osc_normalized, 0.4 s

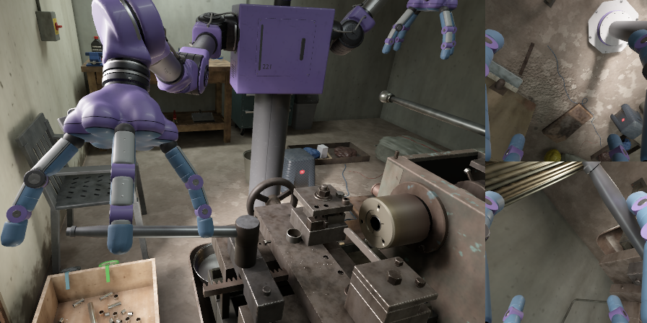R 912 -444 353, 55 -5 -83, -14 98 -16, 195, tips 0 -110 179, 108 -1 180, 0 110 179, -110 0 179. L 328 364 527, 0 0 -100, 0 -100 0, 195, tips 0 110 179, 110 0 179, 0 -110 179, -110 0 179. Camera 1248 -358 602, -89 17 -43, 17 98 4

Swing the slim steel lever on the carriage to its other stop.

[-0.128, 0.003, 0.092, 0.000, 0.000, 0.000, -1.00, 0.000, 0.000, 0.000, 0.019, 0.005, -0.001, 0.000, 0.000, 0.000, 0.000, 0.000, 0.000, 0.001, -0.001, 0.000, 0.000, 0.000, 0.000, -1.00, 0.000, 0.000, 0.000, 0.000, 0.000, 0.000, 0.000, 0.000, 0.000, 0.000, 0.000, 0.000]
